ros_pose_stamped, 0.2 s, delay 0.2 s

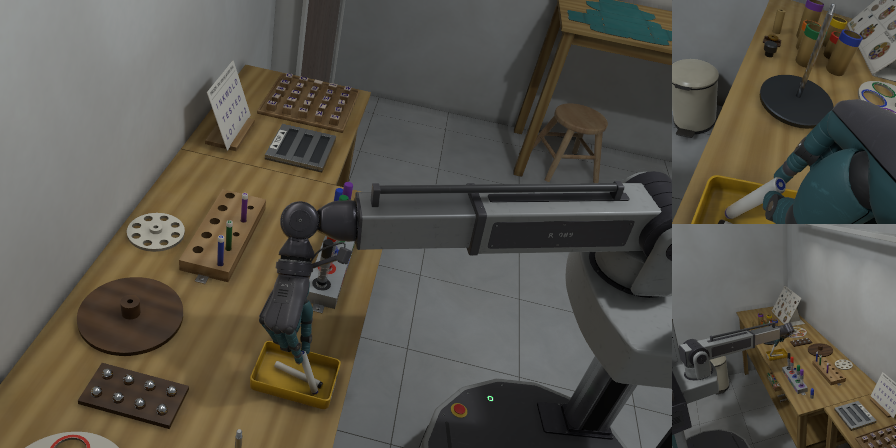R 672 208 96, -34 16 -93, 43 90 0, 0, tips 15 40 121, 16 63 122, 7 32 70, -8 28 64, -17 31 56. Camera 711 992 1021, -6 -78 -62, -99 -3 13
pose: {position: {x: 0.6723, y: 0.2082, z: 0.0963}, orientation: {x: -0.219, y: -0.957, z: -0.041, w: 0.187}}
gripper: {position: 0.0000}
thumb: {thumb_x: 0.0154, thumb_y: 0.0396, thumb_z: 0.1212}
index: {index_x: 0.0156, index_y: 0.0629, index_z: 0.1223}
middle: {middle_x: 0.0068, middle_y: 0.0323, middle_z: 0.0700}
ring: {ring_x: -0.0077, ring_y: 0.0283, ring_z: 0.0639}
little: {little_x: -0.0167, little_y: 0.0310, little_z: 0.0562}

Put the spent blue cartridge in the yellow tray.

pose: {position: {x: 0.6952, y: 0.1966, z: 0.0787}, orientation: {x: -0.219, y: -0.957, z: -0.041, w: 0.186}}
gripper: {position: 0.0001}
thumb: {thumb_x: 0.0164, thumb_y: 0.0453, thumb_z: 0.1194}
index: {index_x: 0.0157, index_y: 0.0589, index_z: 0.1213}
middle: {middle_x: 0.0067, middle_y: 0.0322, middle_z: 0.0706}
ring: {ring_x: -0.0079, ring_y: 0.0284, ring_z: 0.0627}
little: {little_x: -0.0165, little_y: 0.0312, little_z: 0.0574}
